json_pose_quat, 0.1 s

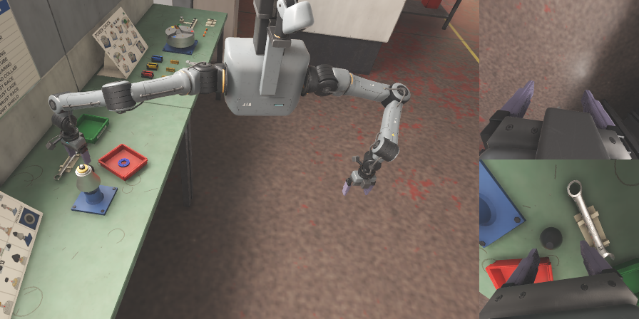R 123 -793 984, 0 0 -100, -53 -85 0, 78. L 298 444 917, 0 0 -100, 0 -100 0, 94. Base. Camera 1147 -259 2043, -68 12 -72, 9 99 8
{"right": {"position": [0.123, -0.793, 0.984], "rotation": [0.000, 0.961, -0.277, -0.002], "gripper": 0.078}, "left": {"position": [0.298, 0.444, 0.917], "rotation": [0.000, -1.000, 0.000, 0.000], "gripper": 0.094}, "base": [0.000, 0.000, 0.000]}

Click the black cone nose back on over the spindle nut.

{"right": {"position": [0.134, -0.779, 0.976], "rotation": [0.000, 0.971, -0.239, -0.002]}}
